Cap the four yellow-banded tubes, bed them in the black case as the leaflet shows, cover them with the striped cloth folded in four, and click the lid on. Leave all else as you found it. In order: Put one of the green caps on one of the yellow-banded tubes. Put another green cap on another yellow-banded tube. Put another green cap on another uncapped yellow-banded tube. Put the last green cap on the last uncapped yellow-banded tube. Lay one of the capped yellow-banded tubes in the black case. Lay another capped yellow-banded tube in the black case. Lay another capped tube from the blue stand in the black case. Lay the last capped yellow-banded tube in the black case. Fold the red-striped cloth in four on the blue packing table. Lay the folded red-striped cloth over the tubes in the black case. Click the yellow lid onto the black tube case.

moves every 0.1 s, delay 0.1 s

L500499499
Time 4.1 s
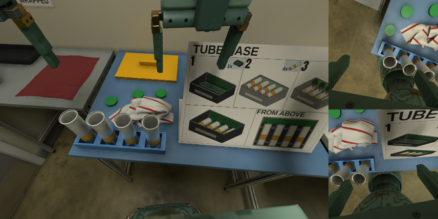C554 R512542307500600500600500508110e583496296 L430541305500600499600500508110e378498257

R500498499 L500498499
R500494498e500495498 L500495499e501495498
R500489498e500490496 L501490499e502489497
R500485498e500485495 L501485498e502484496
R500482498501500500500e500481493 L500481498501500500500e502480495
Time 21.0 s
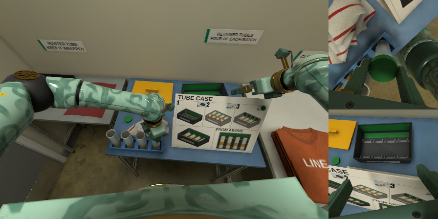C554 R580598344483582555596500529110e624575255 L488641314498600499543500410047e423556303

L499506499
L498508499
L498508500
L498510499
L498511499
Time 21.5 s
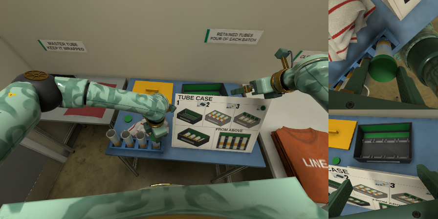C554 R580598344483582555596500529110e624575255 L488643315494600498543501410047e427557304

hold
hold
hold
L499499499500500500512
L500488500
L501471500
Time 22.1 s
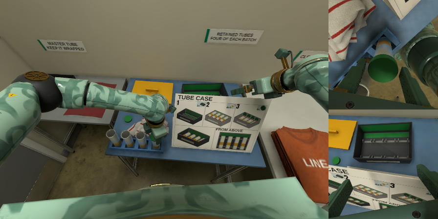C554 R580598344483582555596500529110e624575255 L487642314493600498542501409059e427557304

L501457499
L500451499
L500449500
L499449499
L500451499
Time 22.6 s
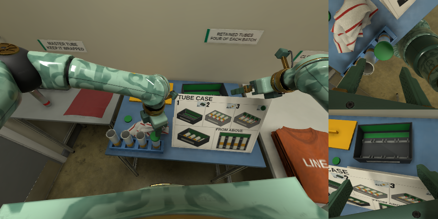C554 R580598344483582555596500529110e624575255 L488620314494600498543501410059e424542306

L500461499
L500473499
L499486499
hold
hold
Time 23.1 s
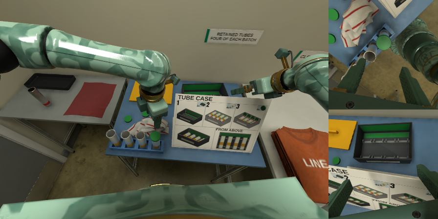C554 R580598344483582555596500529110e624575255 L488605314494600498543501410059e422530306

hold
B501497498
B506488494
B512475488
L504500502 B516463482
B520453477
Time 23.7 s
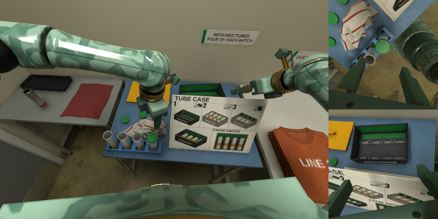C554 R581597344484582555596500528110e626575256 L488605314494600498543501410059e424530307

B524446474
B525444472
B524444473
B521450475
B518458479
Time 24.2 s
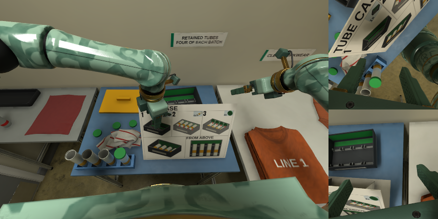C554 R580598344483582555596500529110e624575254 L488605314494600497543500410059e422530305

B514469485
B508482492
hold
hold
hold
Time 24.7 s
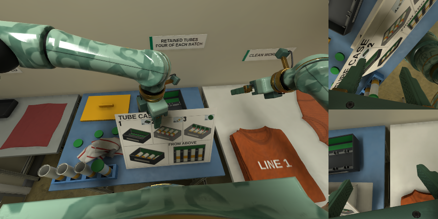C554 R580598344483582555596501529110e623575254 L487605314493600497543500410059e422530305

hold
hold
hold
hold
hold
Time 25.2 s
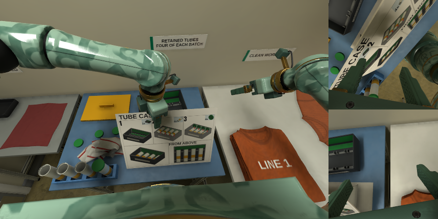C554 R580598344483582555596500529110e624575254 L487605314494600497543500410059e422530305

hold
hold
L490500503500497500500
L477500507501493499500
L463499512501489499500
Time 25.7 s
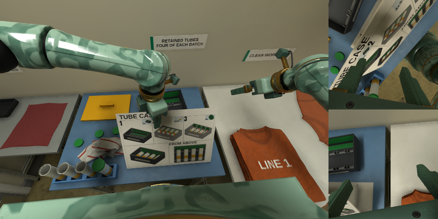C554 R580598344483582555596500529110e624575255 L486605314494600497544501410059e421530305

L455499515501486499500
L451500517501484499500
L450500517501484499500
L449499517501484499500
L449499517501484499500
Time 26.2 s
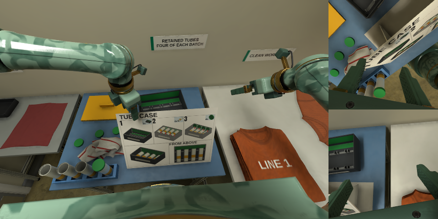C554 R580598344483582555596500529110e624575255 L464605322497600498565501424059e401529298

L449500517501484499500
L450502517501484499500
L456513515501486500500
L465526512501489500500
L478540508500492500500
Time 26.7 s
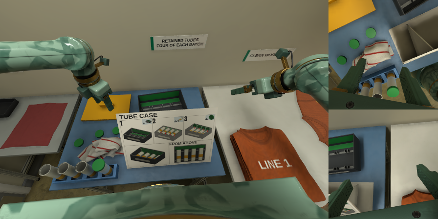C554 R580598344483582555596500529110e624575255 L438607331499600499584500445059e385531287

L488549505500496500500
L494553502501498500500
L495553502501498500500
L494553502501498500500
L494553502501498500500
